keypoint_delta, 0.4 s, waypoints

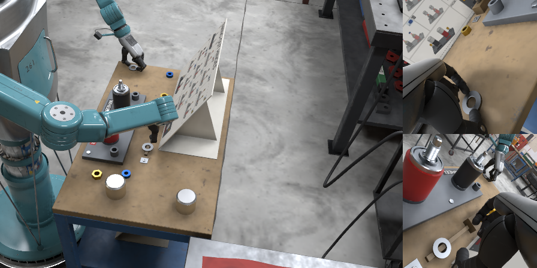R -78 1052 1049, -3 100 3, -23 -4 97, 29, tips 16 16 107, 16 77 108, 6 44 74. L -174 1127 1464, 1 100 0, -85 1 53, 19, tips 17 -23 107, 18 -69 107, 6 -45 63. Base. Camera 1123, 6 71 71, 100 -8 0

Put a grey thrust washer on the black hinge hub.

R502530497513499493495501497t499500501i500501500m500500499 L500502500513500492487500508t500498499i501504499m500500500 B500500500
